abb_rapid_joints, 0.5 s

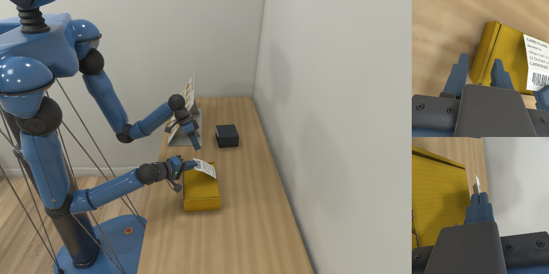R joints -15 -14 122 33 -44 -111, 500 -18 152, 75 58 -32, 37 3 93, 0. L joints -9 9 123 8 -109 26, 513 120 147, 37 -19 -91, 18 -95 26, 36. Torso joints 653. Base. Camera 525 -872 903, 3 81 -58, 100 -3 0
T_ROB_R: MoveAbsJ [-14.9,-13.7,122.4,32.7,-43.6,-111.0], vmax, fine, tool0;
T_ROB_R: g_MoveTo 0.3;
T_ROB_L: MoveAbsJ [-8.7,9.3,122.8,7.8,-108.9,25.9], vmax, fine, tool0;
T_ROB_L: g_MoveTo 36.5;
Set_torso [653.1];
Set_base [0.0,0.0,0.0];

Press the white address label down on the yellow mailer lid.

T_ROB_R: MoveAbsJ [-6.9,-16.8,124.2,41.3,-46.7,-119.9], vmax, fine, tool0;
T_ROB_R: g_MoveTo 0.4;
T_ROB_L: MoveAbsJ [-20.7,21.2,105.1,-7.4,-110.4,20.9], vmax, fine, tool0;
Set_base [0.0,0.1,0.0];
